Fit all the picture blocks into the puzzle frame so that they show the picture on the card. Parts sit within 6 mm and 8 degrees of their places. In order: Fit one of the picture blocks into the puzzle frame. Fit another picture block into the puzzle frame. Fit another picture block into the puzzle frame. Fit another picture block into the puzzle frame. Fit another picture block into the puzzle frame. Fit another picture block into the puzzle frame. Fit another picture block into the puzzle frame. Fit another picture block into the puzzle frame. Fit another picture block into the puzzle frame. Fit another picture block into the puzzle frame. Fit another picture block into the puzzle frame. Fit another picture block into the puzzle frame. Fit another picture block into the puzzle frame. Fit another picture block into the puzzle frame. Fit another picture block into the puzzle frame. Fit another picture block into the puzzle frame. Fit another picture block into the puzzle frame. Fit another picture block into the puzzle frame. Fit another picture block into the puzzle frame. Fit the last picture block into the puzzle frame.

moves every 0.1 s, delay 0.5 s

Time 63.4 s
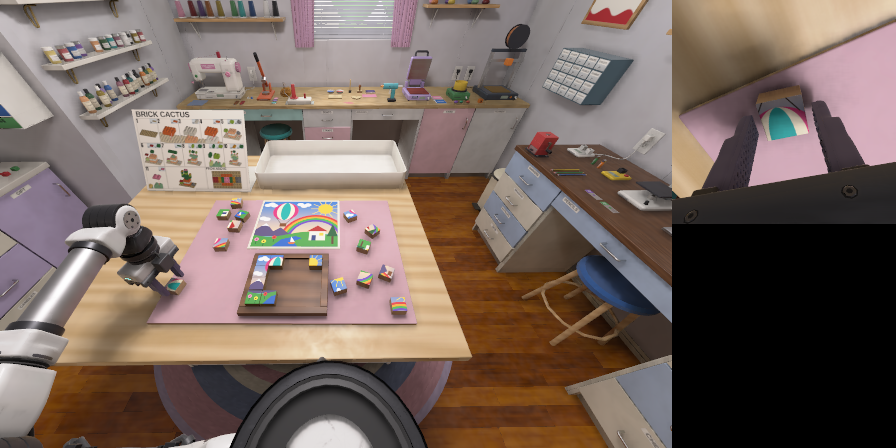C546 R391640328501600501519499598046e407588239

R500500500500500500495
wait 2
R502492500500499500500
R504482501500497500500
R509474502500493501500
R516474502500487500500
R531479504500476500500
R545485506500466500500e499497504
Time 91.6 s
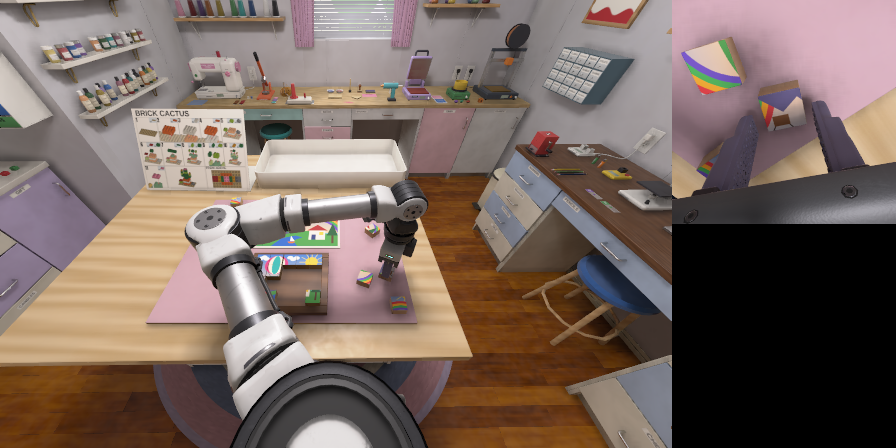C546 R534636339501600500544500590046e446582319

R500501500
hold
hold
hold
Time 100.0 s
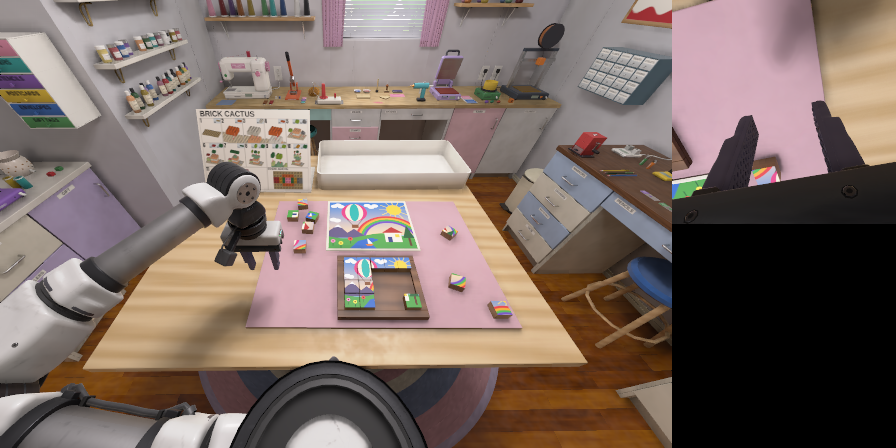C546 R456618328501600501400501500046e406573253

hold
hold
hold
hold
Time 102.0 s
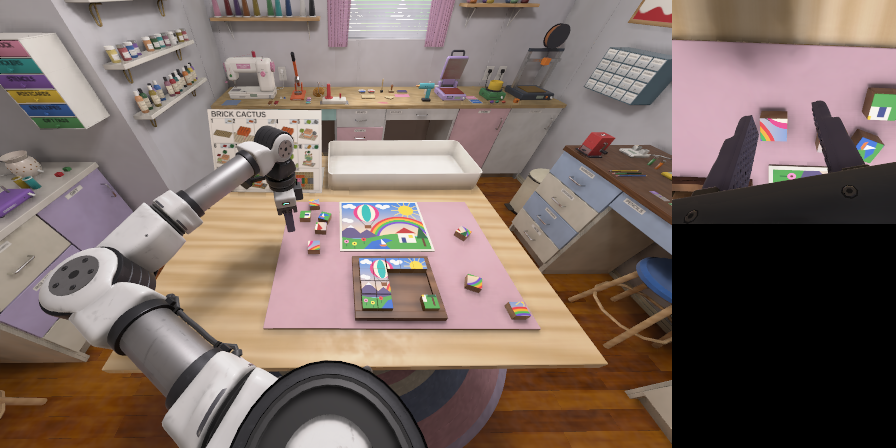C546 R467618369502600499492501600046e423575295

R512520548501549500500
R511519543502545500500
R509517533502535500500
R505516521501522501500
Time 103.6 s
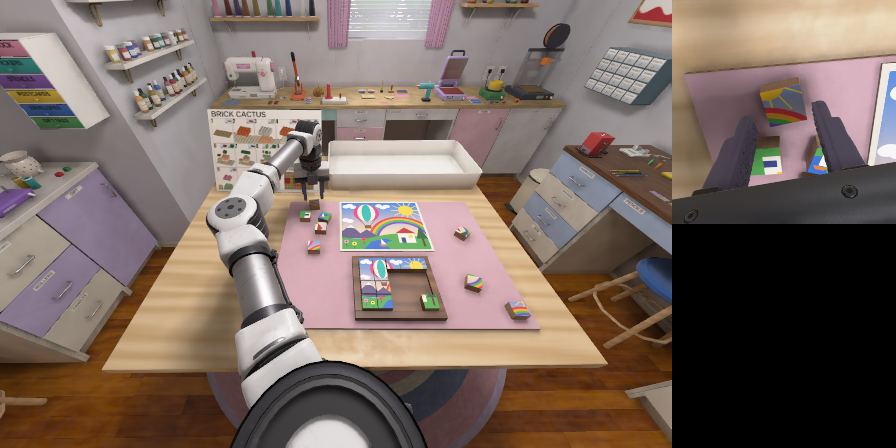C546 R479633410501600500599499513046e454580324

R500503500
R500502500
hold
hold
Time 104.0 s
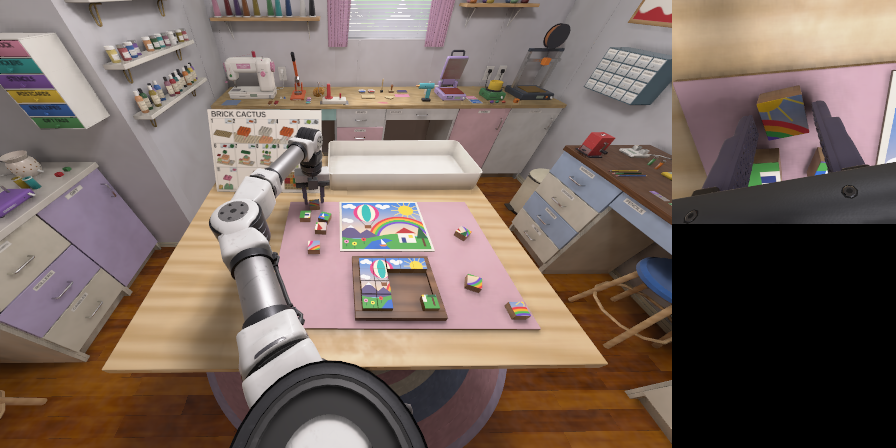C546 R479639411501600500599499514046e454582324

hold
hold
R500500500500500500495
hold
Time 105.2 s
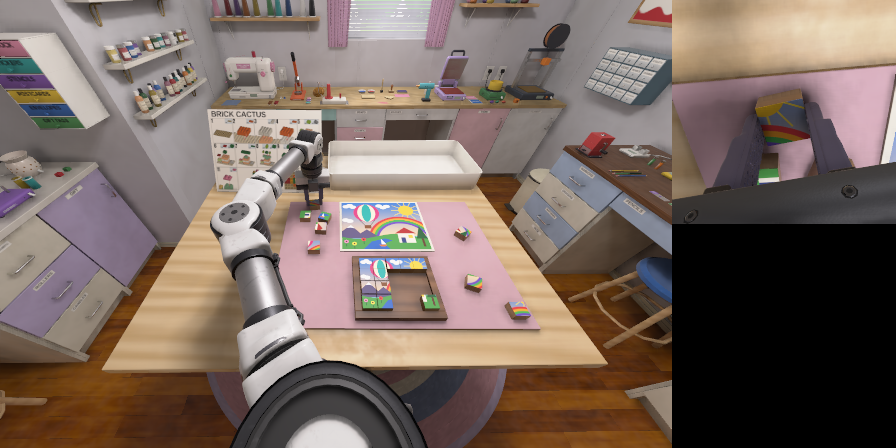C546 R479637410501600500599499513035e454581323

R545495455499503500500
R546499454
R546500454499502499500
R546501453499503499500
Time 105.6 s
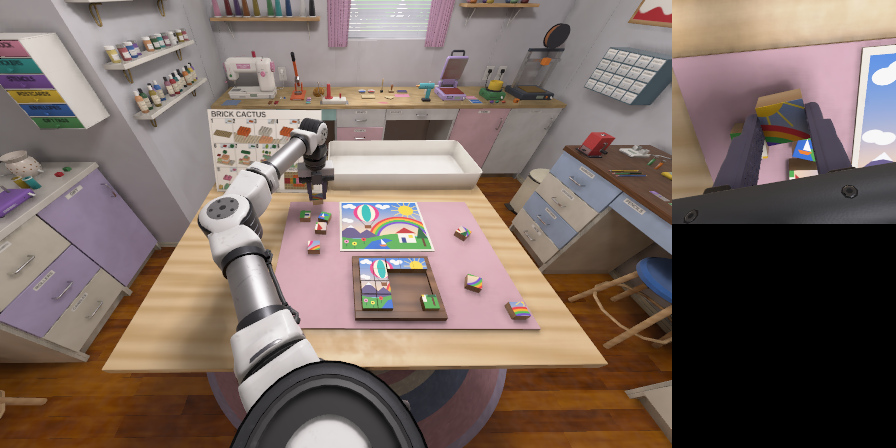C546 R486628404500600501599499513035e449578320

R546501453
R547500454500502500500
R547500454499503500500
R547500454499503500500
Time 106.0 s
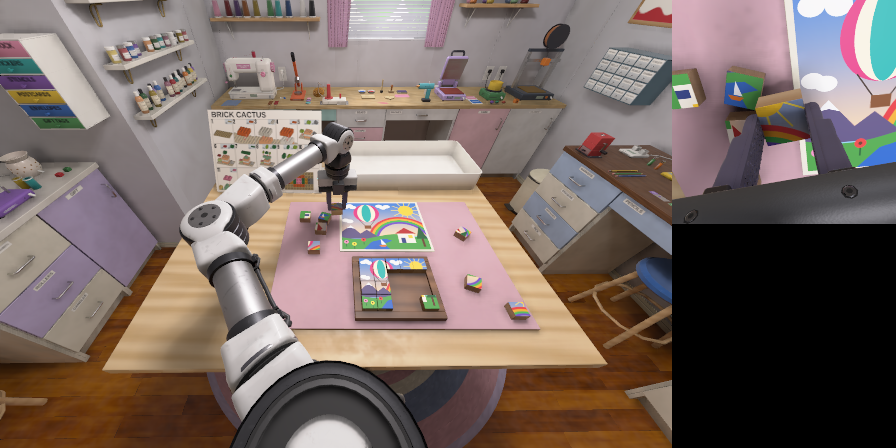C546 R503627386500600501600500510035e445579318

R546501454499503499500
R546501454e522504513
R545502455500502500500
R543504457500502500500
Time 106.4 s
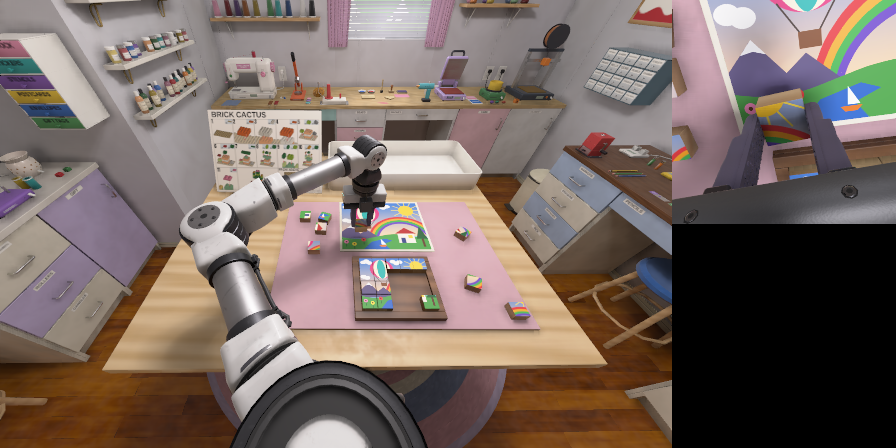C546 R522627367500600501600500506035e447579319

R540506460500503500500
R530508470
R519507481
R508505491
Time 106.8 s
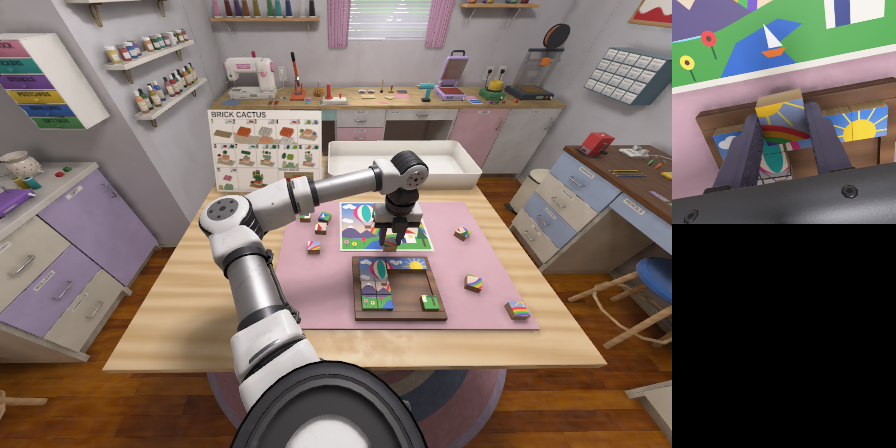C546 R541627349501600500600499503035e456579325

hold
hold
hold
R500505500
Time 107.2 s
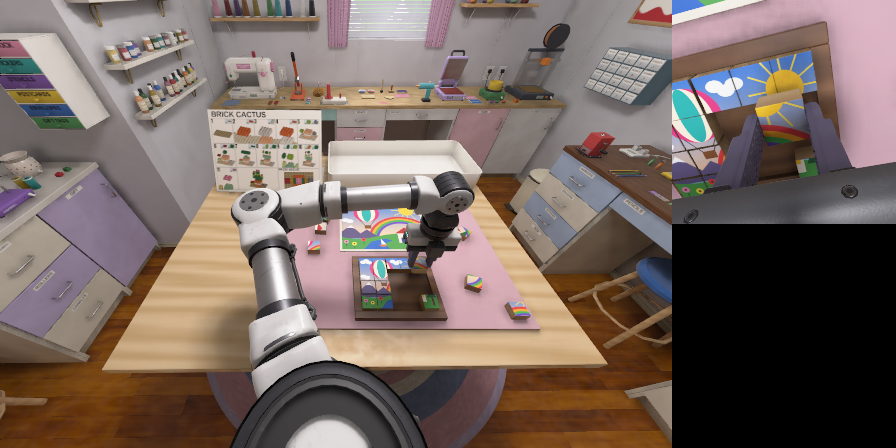C546 R555630334500600500600500500035e466579329

R500510500
R501514500
R501514501
R501512501
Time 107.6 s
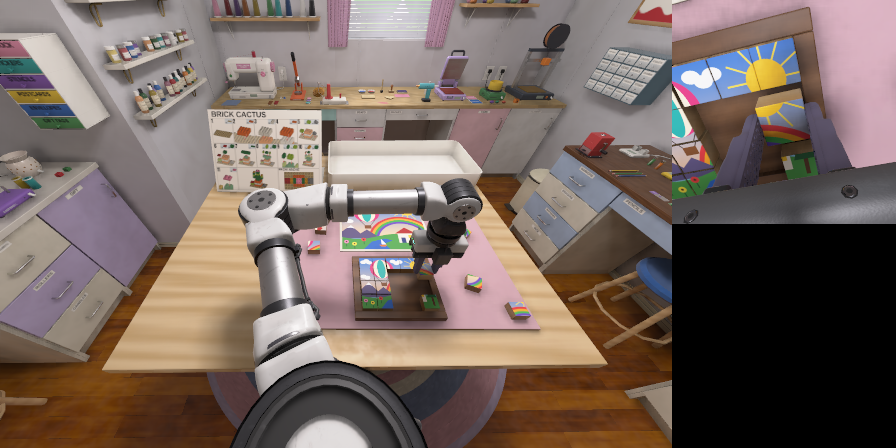C546 R556631333500600500600500500035e466580329

R501508502
R501505502
R501502501500500500511
R501501500
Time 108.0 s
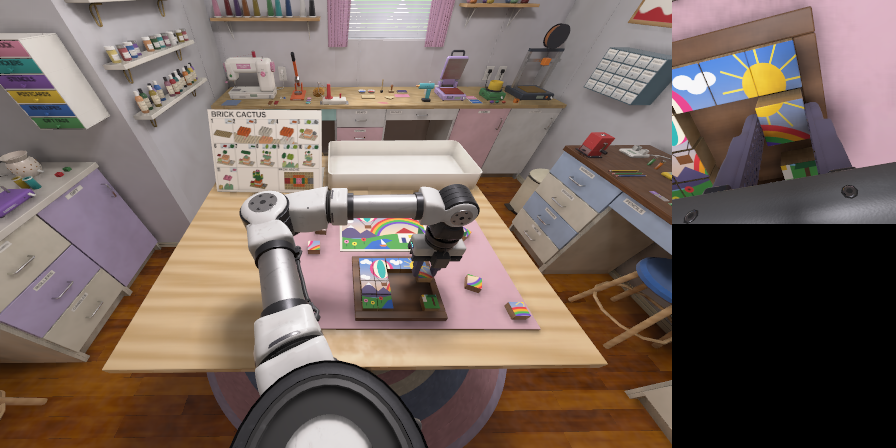C546 R556635333500600500600500500035e466582329

hold
hold
hold
hold
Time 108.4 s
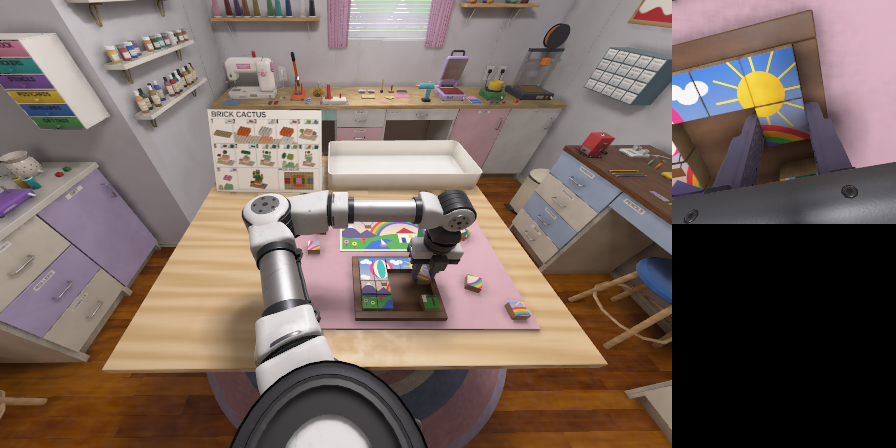C546 R557638334500600500600500499035e467583329

hold
hold
R500493501500501500500
R502485502500502500500
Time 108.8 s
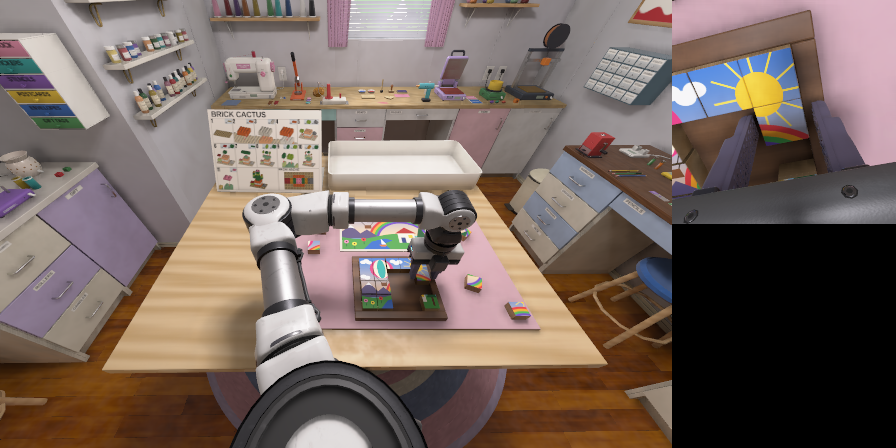C546 R557638334500600500600500500046e467583329

R507482507500504500500
R513484513500507500500
R526489524500514500500
R538494535500521500500
R546498542500526500500
R549500546500528500500
R550500547500529499500
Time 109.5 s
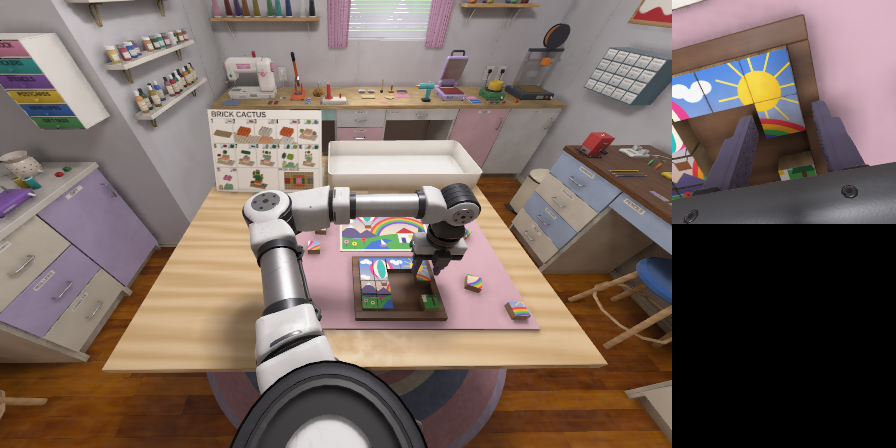C546 R559633336500600500600500496046e470580330

R550501547501528499500
R548504546501527499500
R544506542501525500500
R533507531501519500500
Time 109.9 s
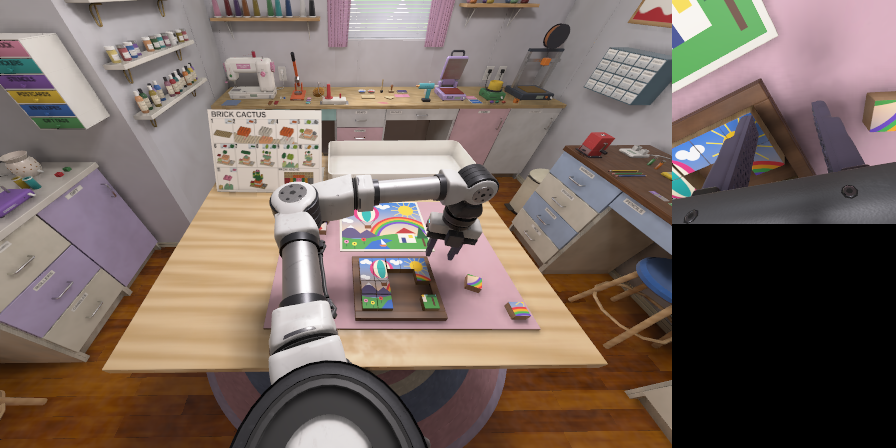C546 R576630352500600499593500462046e488578334

R521506520502513500500
R510504510
R504502504501502499500
hold
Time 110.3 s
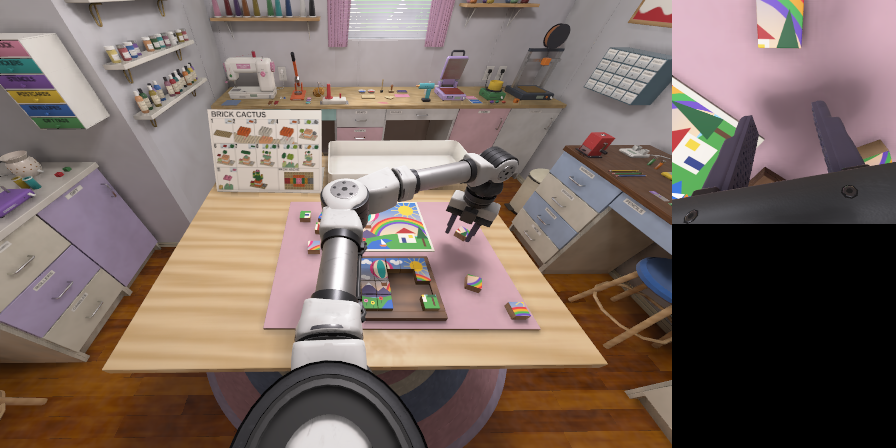C546 R595631370500600498572499431046e513578333

hold
hold
R500506500
R500511500
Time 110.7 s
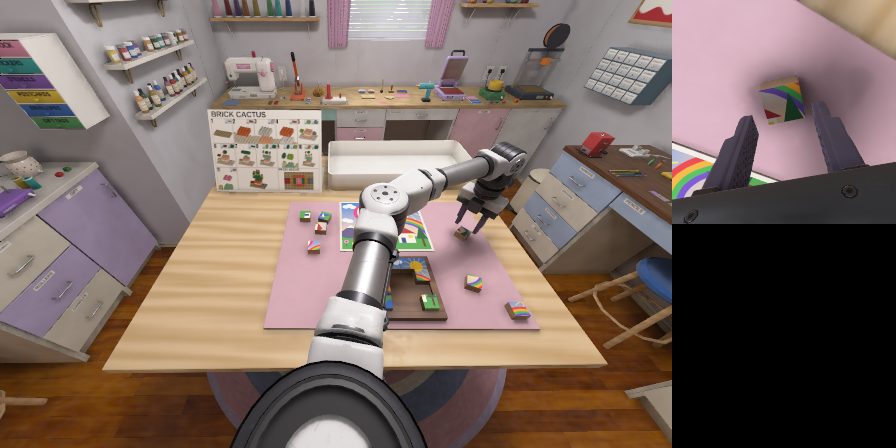C546 R601633375500600500564500423046e522578331

R500515500
R500514500
R500511500
R500506500500500500484
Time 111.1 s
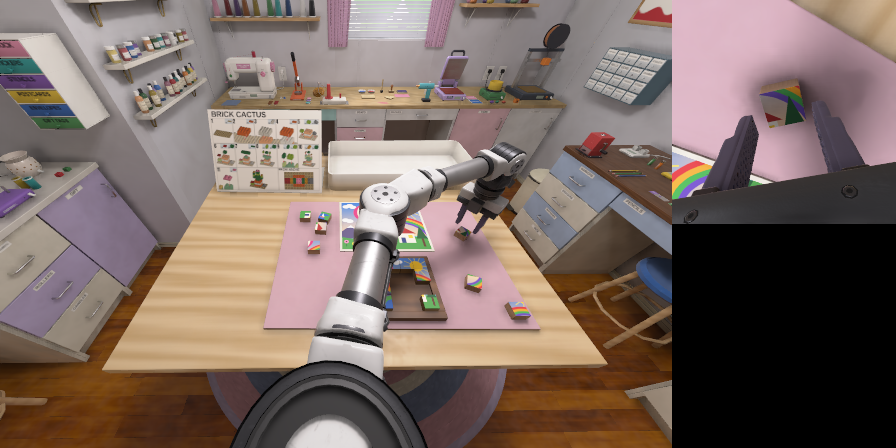C546 R601634375501600500564499423046e521579331

R500503500
R500502500
hold
hold
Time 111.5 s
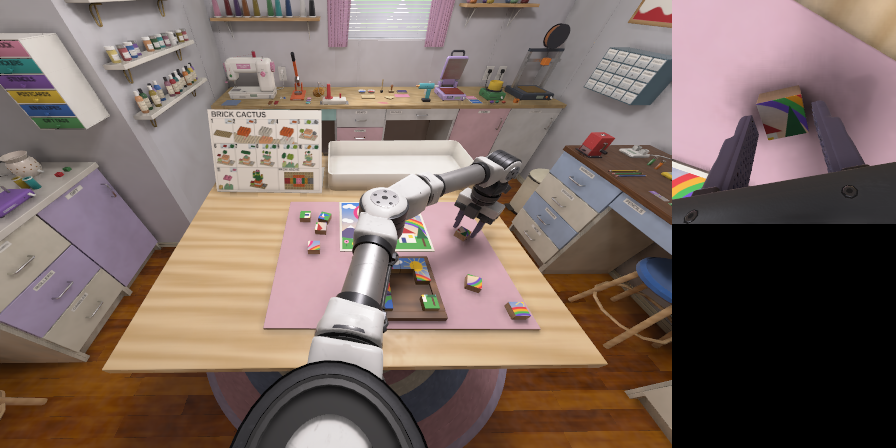C546 R601639375501600500564499423046e521581331

hold
R500500500500500500495
hold
hold
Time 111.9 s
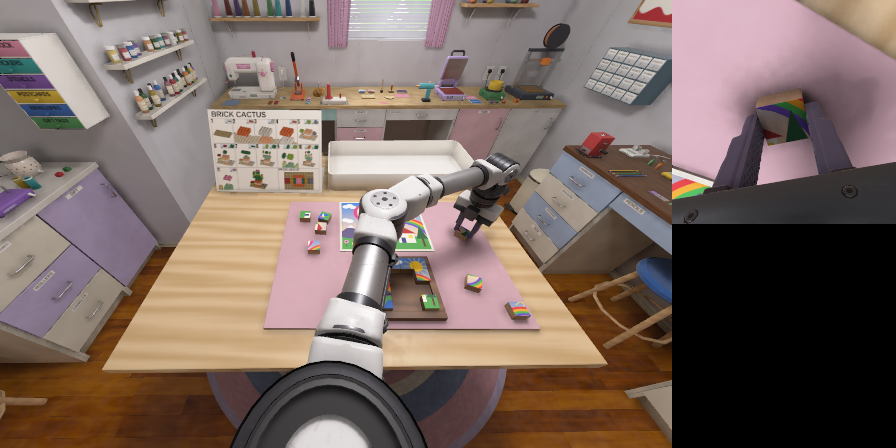C546 R601640375501600500564499423035e521582331

R499491499
R497482498500499500500
R494474493500496500500
R488474487500493500500e483491505
R478478476500488500500
R469485466499483500500
R462492457499479500500
R460496454499478500500
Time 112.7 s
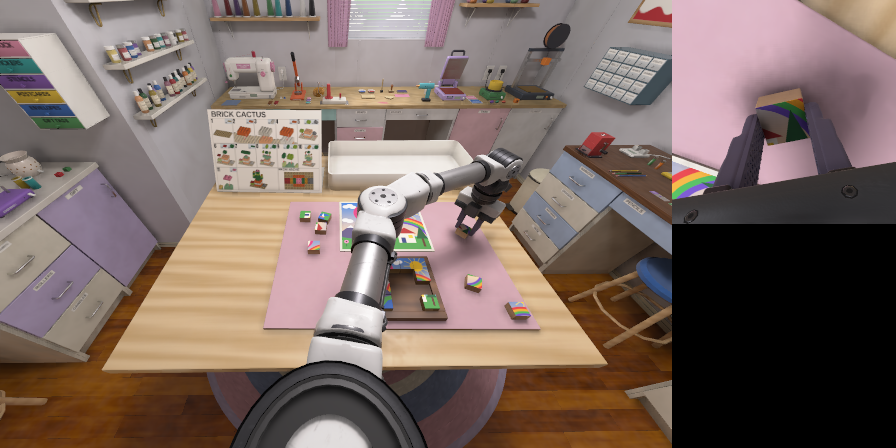C546 R600634374501600500565499424035e519579332

R459499452499477501500
R459500453499477501500
R459501453499477500500e455504495
R459502453499477500500e456506492
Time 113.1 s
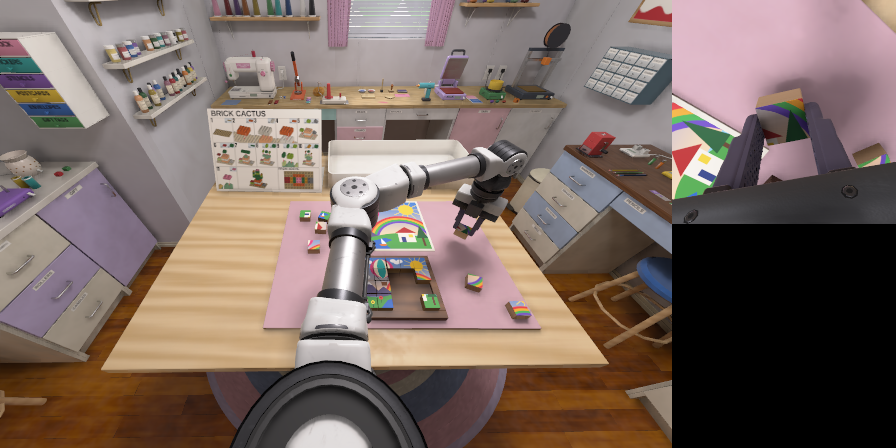C546 R589626361501600501580499440035e502576334

R460504454499478500500
R463508458499479501500
R473506469499484500500
R483508480499490500500
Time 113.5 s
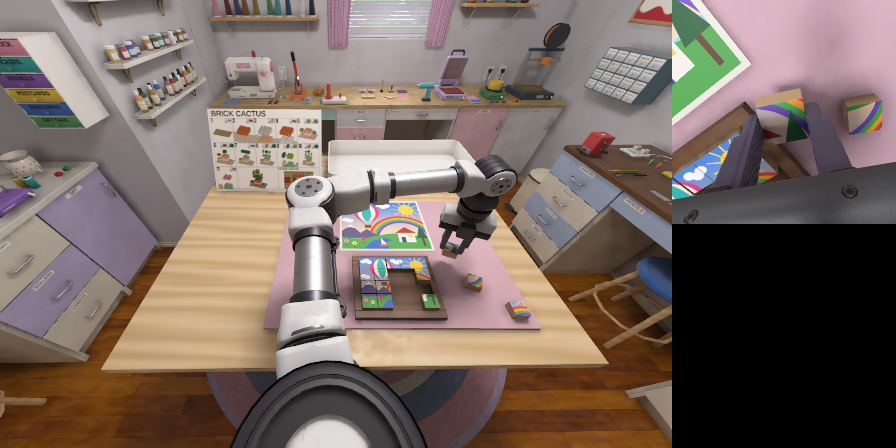C546 R572627343501600501595500468035e483577333

R492506491
hold
R500500499
hold
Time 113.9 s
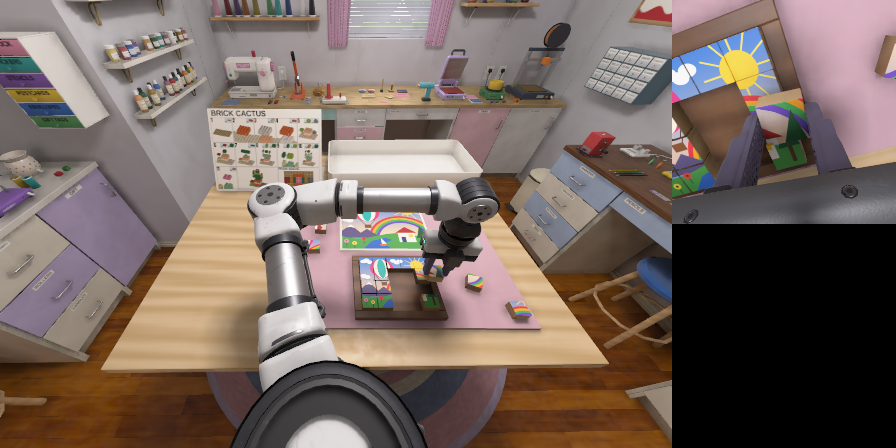C546 R558628327501600501600499495035e468578330

hold
hold
hold
R500502500
R500505500
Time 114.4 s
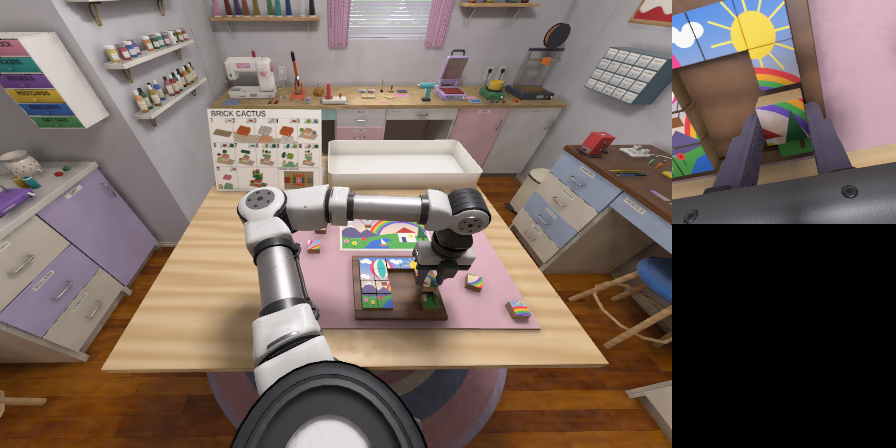C546 R556630324501600500600499499035e466579329

R500506500
R500506500
R500506500
R500507500
R500506500
R500506500
R500506500
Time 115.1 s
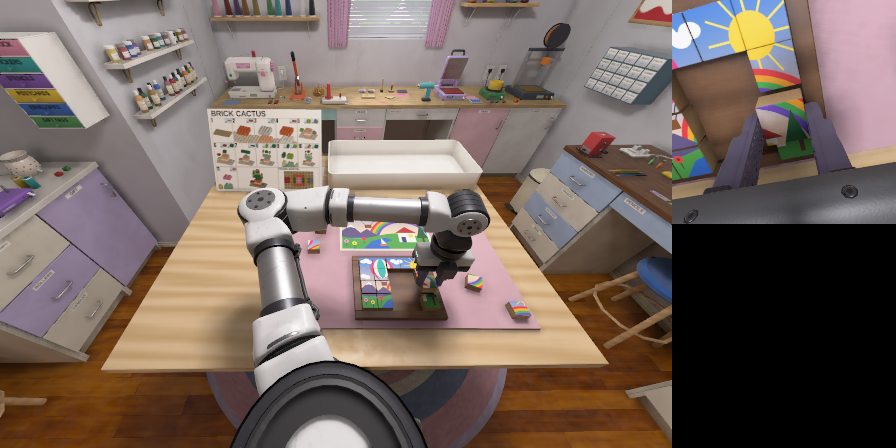C546 R556631324501600500600499499035e466580329

R501506500
R502506500
R502505500
R501503500
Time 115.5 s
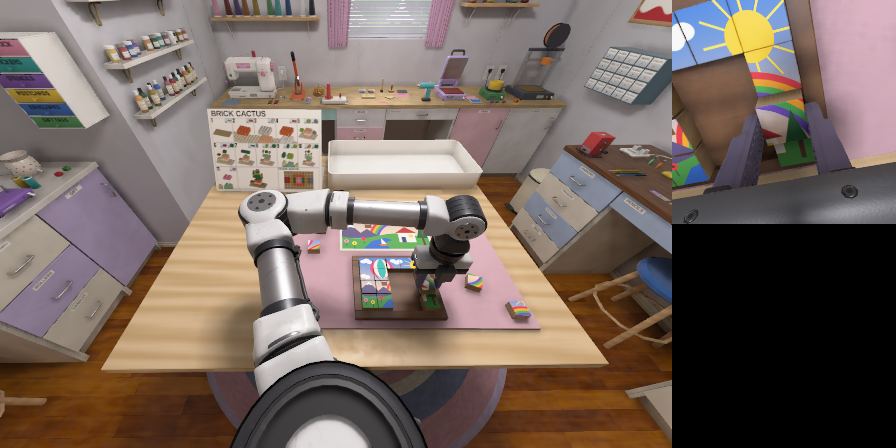C546 R556634324501600500600499499035e466581329

R501502500500499500511
hold
R501501500500500500500
R500500500
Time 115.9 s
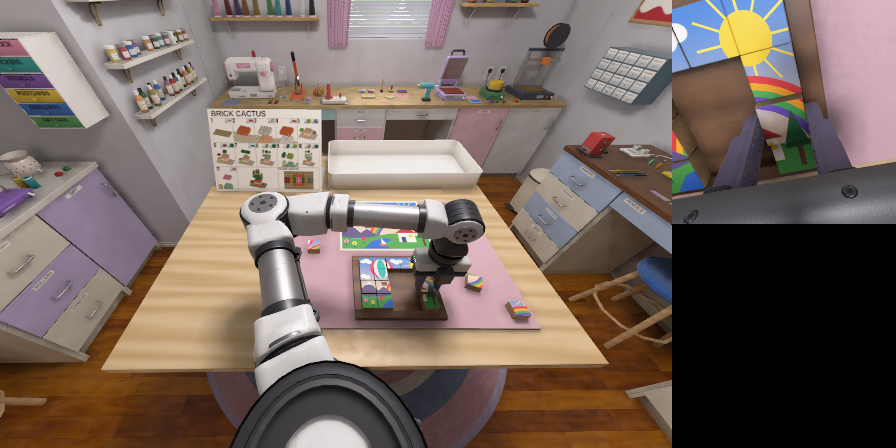C546 R557636324501600500600499499035e466582329

hold
hold
R501492500
R503485499
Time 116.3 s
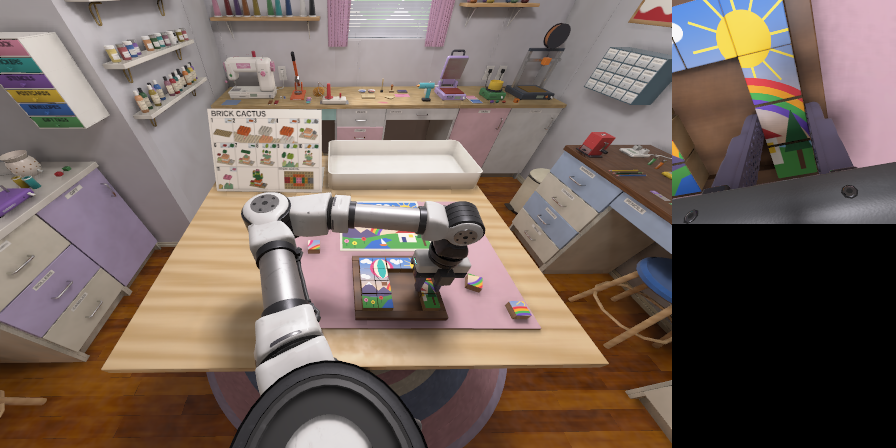C546 R557637324500600500600500500046e467582329

R509482498
R516485496
R531489493
R545493489
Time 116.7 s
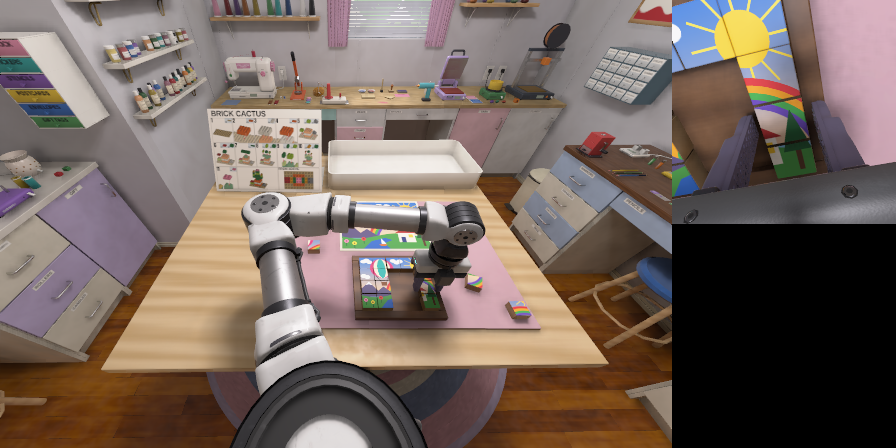C546 R557637324500600500600500499046e467582329

R555497486e557499511
R559500485
R560501485
R560502485
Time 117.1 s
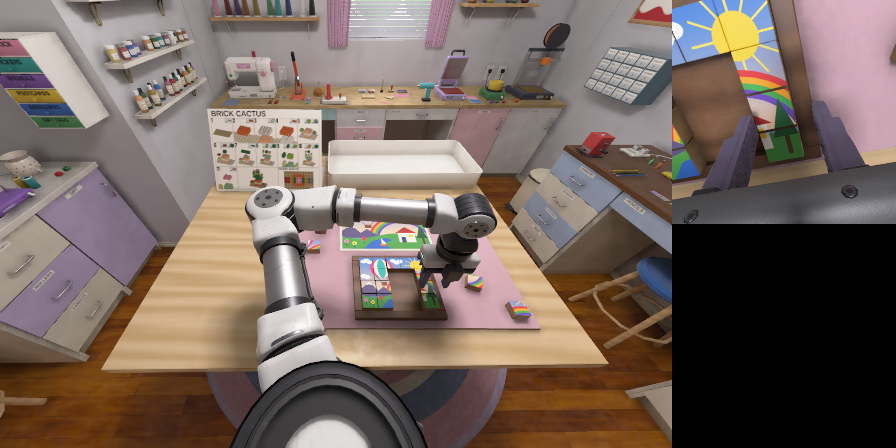C546 R562630323501600500600499499046e474578331

R557503486
R552506487
R539507491
R525507494
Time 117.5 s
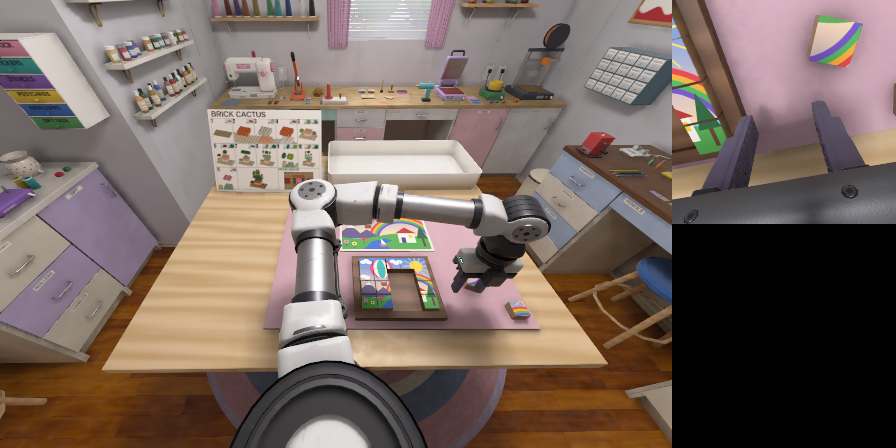C546 R584630318500600500600500499046e498578334

R512504498
hold
hold
hold
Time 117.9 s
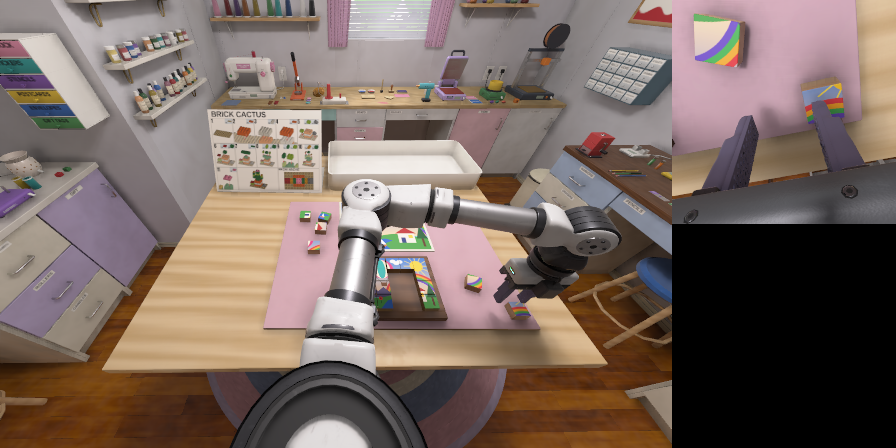C546 R606631312500600500600500499046e519578332

R500505500
R500510500
R500513500
R499511500
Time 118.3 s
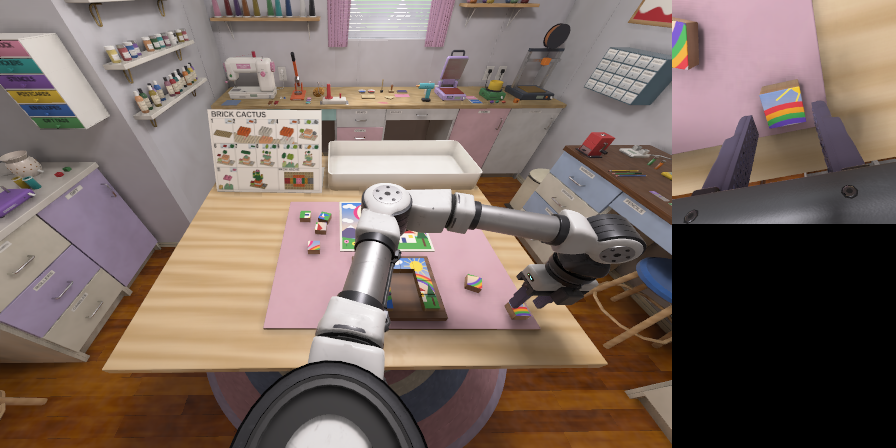C546 R610633311500600500600500499046e522578331

R499508500
R500505500500500500484
R501503500
R500502500
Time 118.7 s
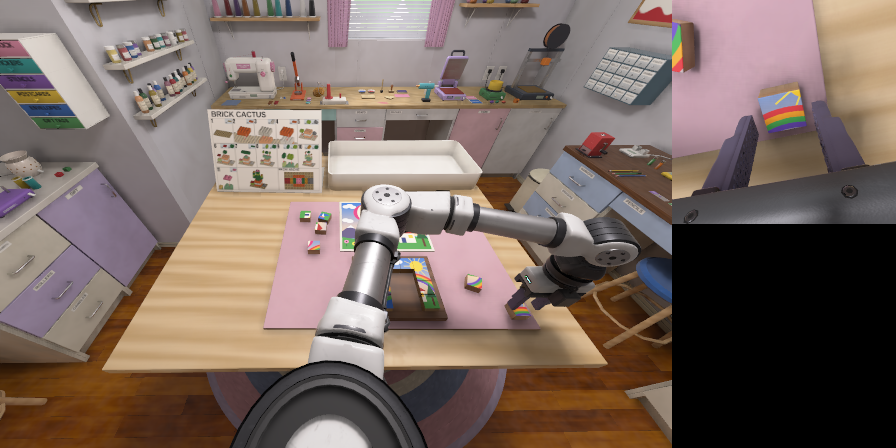C546 R610636311500600500600500499046e522580331

R500501500
hold
hold
R500501500500501500495
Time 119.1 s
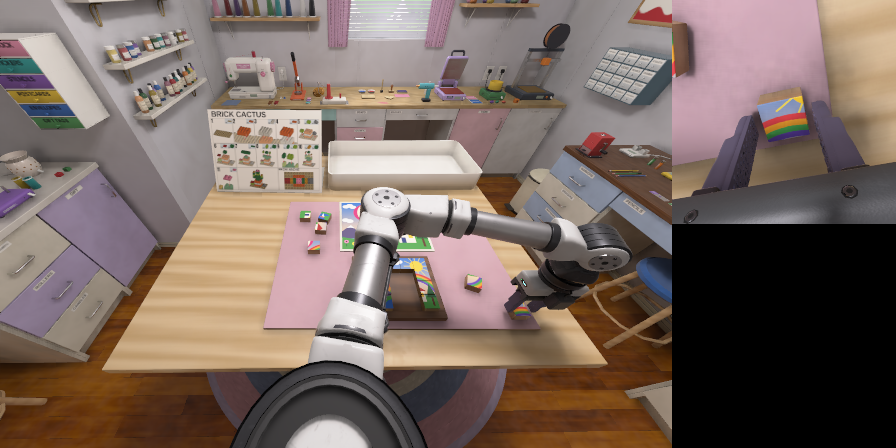C546 R610639311500600500600500499039e522581331

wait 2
R498492500
R496483501
R491475503e492490502
R484474506e486491503
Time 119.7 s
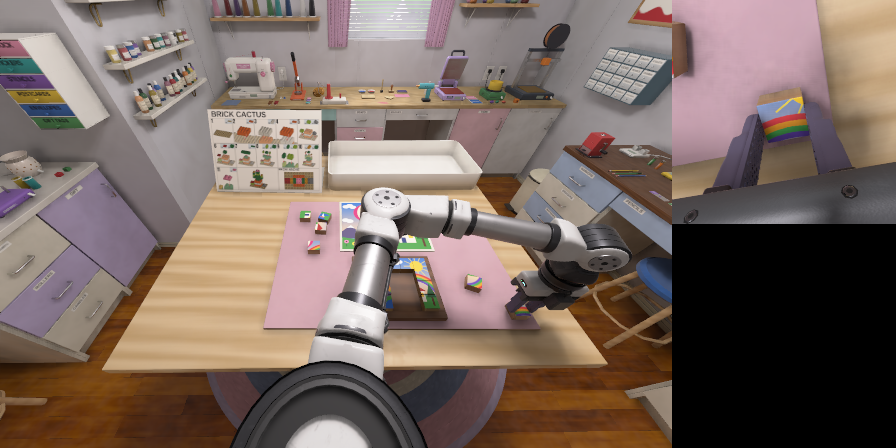C546 R610639311500600500600500498035e522581331

R470478511
R457484516
R447490519500499500500
R444496520
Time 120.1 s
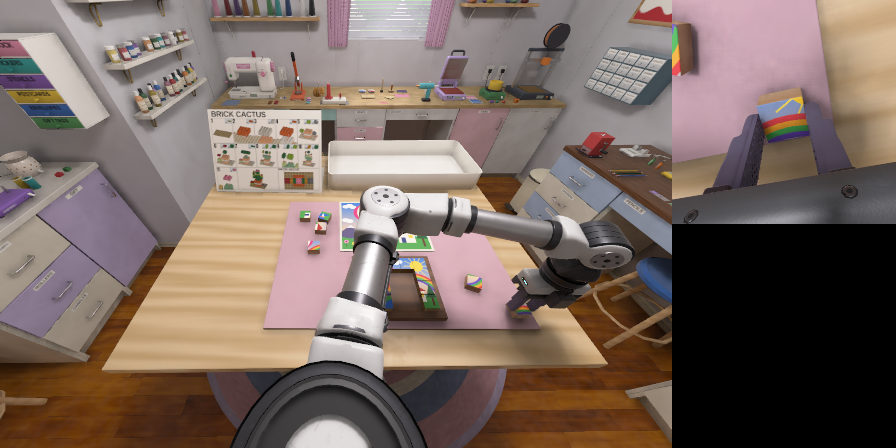C546 R609634311501600500600499498035e520578331

R442499520
R442500520
R442501520
R443502521e442506488
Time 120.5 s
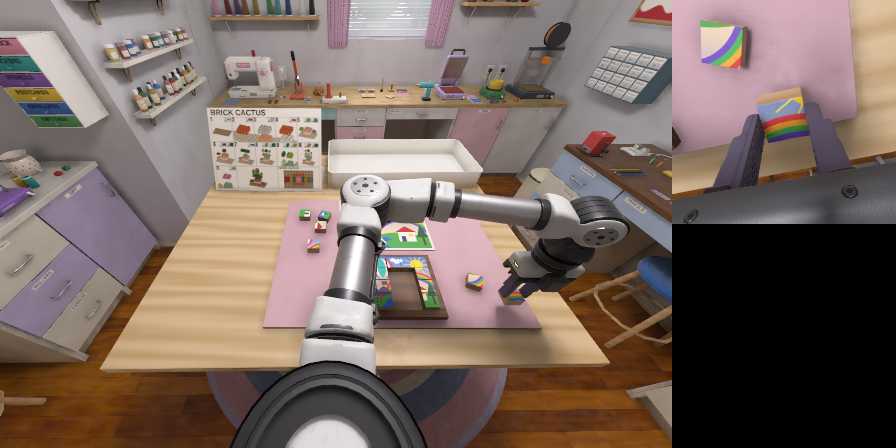C546 R593625317501600500600499499035e504574334

R445504520e445508485
R450506518e453510484
R463508513e465508486
R476508508
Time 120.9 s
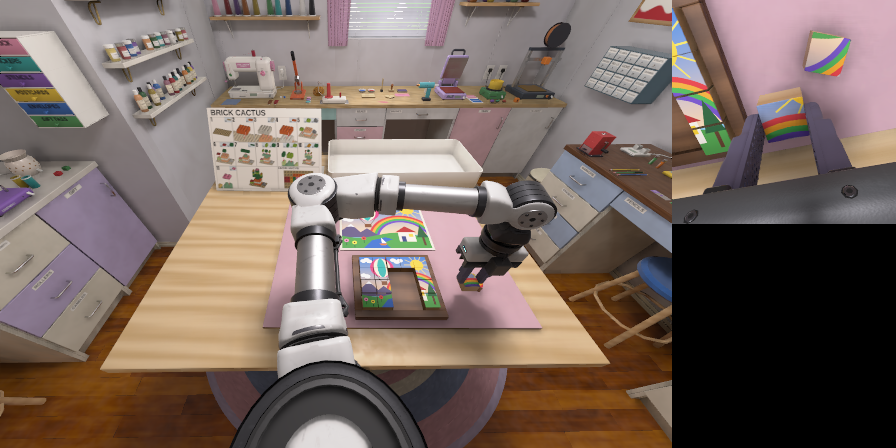C546 R573624324501600500600499499035e480575333

R489505504
hold
R500500500
hold
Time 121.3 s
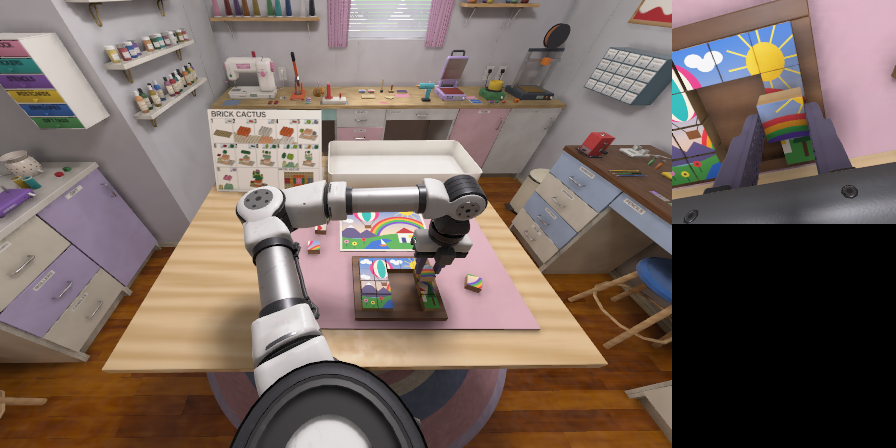C546 R551628332501600500600499499035e460581326

hold
R500505500
R501510500
R501513500
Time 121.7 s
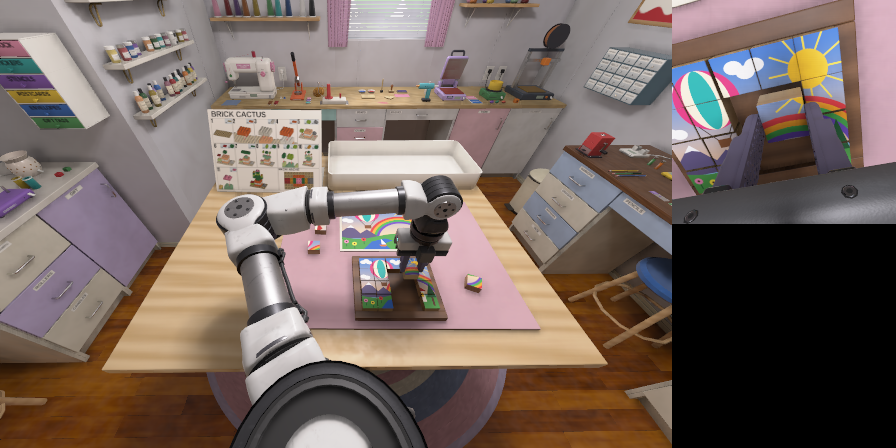C546 R547629333501600500600499499035e457581325

R501512501
R501510501
R501507501
R501504501
hold
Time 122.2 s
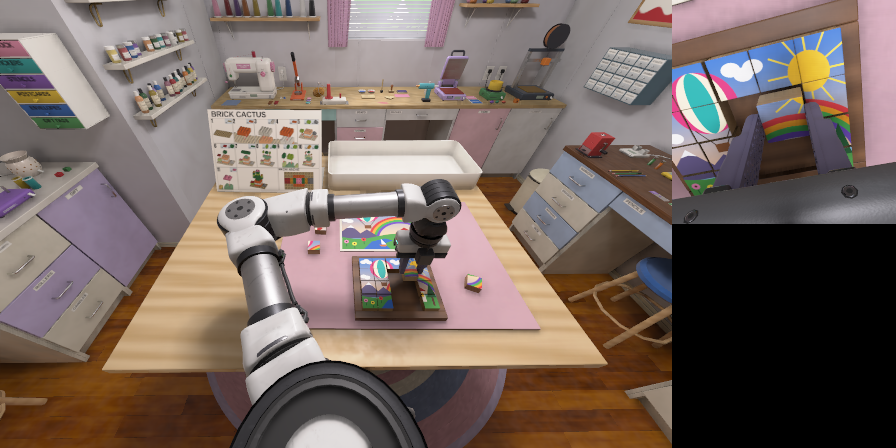C546 R547633334501600500600499499035e457582325

hold
R500500500500500500511
hold
hold
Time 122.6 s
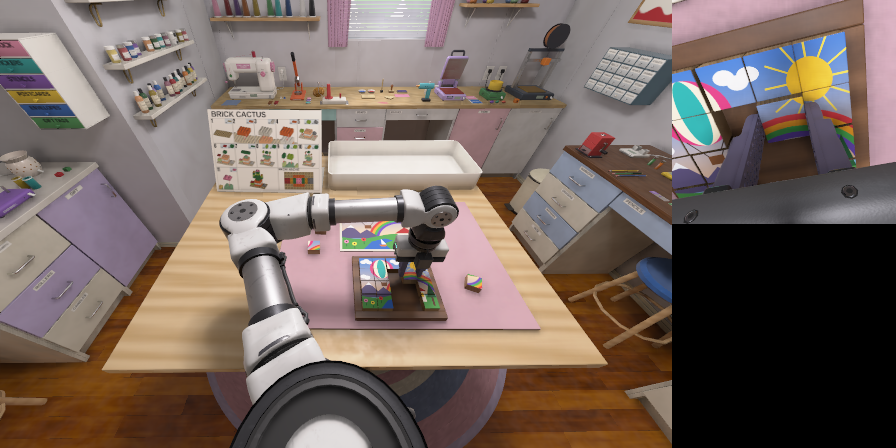C546 R547636334500600500600500499035e458584325

hold
hold
hold
R494494505
R487488511
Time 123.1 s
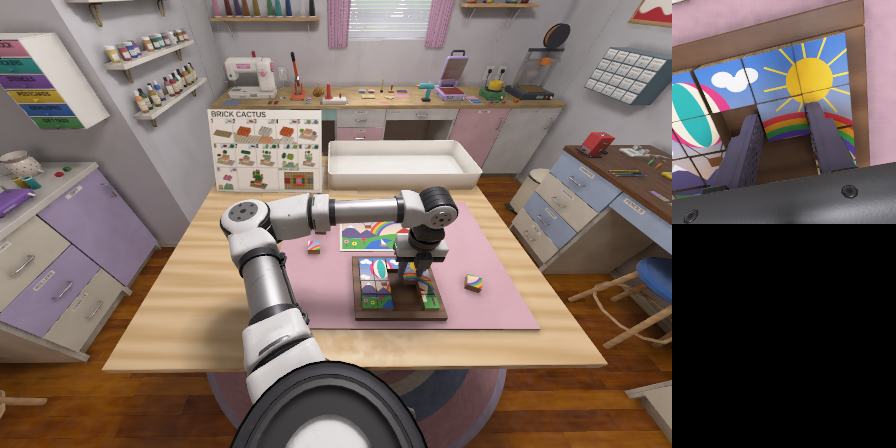C546 R548636334500600500600500499046e458584325

R473486522
R462489531
R453493538
R450496540
R449498541
R449499542e480502484
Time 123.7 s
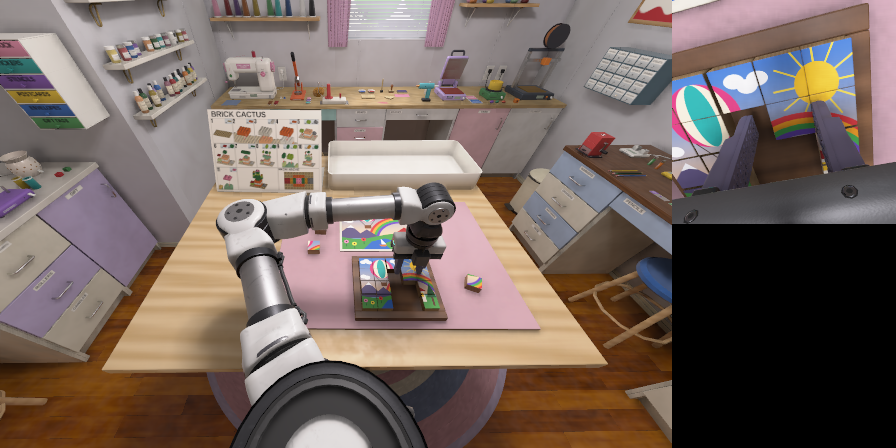C546 R544633337501600500600499499046e454582323

R450500542e485503487
R450500541
R449500541
R449501541
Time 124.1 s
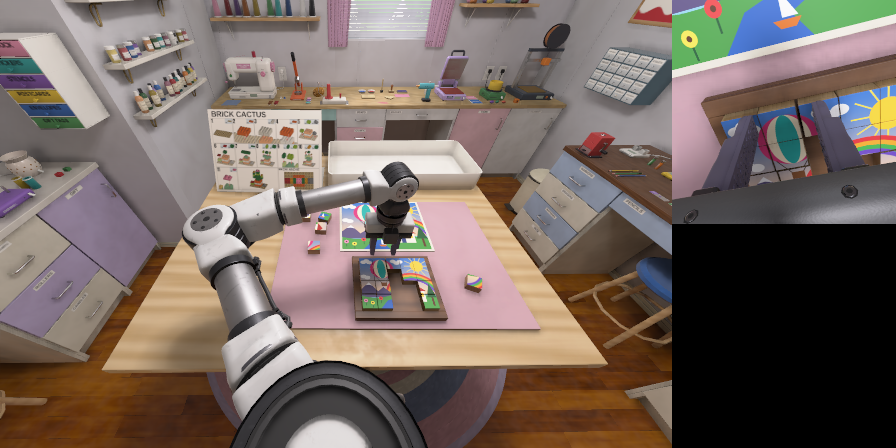C546 R525630352501600500600499499046e441581315

R449501542
R450501542
R452503540
R457505536
